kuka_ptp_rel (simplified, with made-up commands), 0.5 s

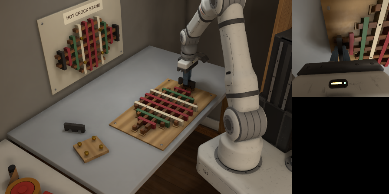R joints 108 26 112 0 42 -38, -93 -463 858, 0 -1 -100, 94 33 0, 13. Torso joints 416. Base. Camera 803 534 1671, -46 -69 -56, -83 56 -2

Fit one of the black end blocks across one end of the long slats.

PTP_REL {A1 0.01, A2 1.79, A3 0.61, A4 0.00, A5 -2.38, A6 -0.01}
GRIP(0.2)
